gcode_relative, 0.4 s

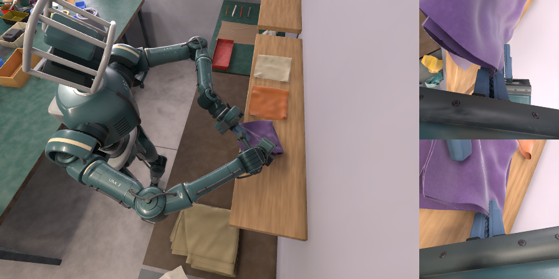R 674 -38 1180, 39 63 -67, 39 54 75, 3. L 587 -12 1193, 79 -44 -42, 52 13 85, 3. Base. Camera 526 -489 1929, -9 52 -85, 99 17 0

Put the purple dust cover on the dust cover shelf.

T1 G91 G1 X0.0 Y0.0 Z0.0 A0.0 B0.0 C0.0 S4.4
T2 G91 G1 X-0.1 Y0.6 Z-6.8 A11.0 B-1.0 C-2.7 S4.6
